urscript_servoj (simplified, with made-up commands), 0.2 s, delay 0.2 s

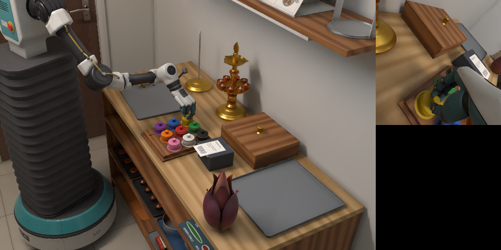R joints 3 40 74 3 -74 85, 357 -616 859, 1 0 -100, 6 -100 1, 6, tips 15 34 124, 24 55 125, 6 55 124, -10 43 56, -22 42 50. Torso joints 447. Base. Camera -890 -1726 1924, 62 55 -56, 67 -74 2
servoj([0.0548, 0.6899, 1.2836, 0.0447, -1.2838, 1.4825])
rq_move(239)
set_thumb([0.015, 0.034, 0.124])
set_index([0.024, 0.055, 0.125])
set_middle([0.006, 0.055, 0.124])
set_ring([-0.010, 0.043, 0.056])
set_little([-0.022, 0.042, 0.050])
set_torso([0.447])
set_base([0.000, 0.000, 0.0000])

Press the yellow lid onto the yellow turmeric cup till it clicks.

servoj([0.0201, 0.7126, 1.3475, 0.0678, -1.3301, 1.5007])
rq_move(255)
set_thumb([0.018, 0.051, 0.119])
set_index([0.022, 0.047, 0.122])
set_middle([0.006, 0.048, 0.122])
set_ring([-0.011, 0.042, 0.057])
set_base([0.000, 0.000, 0.0002])
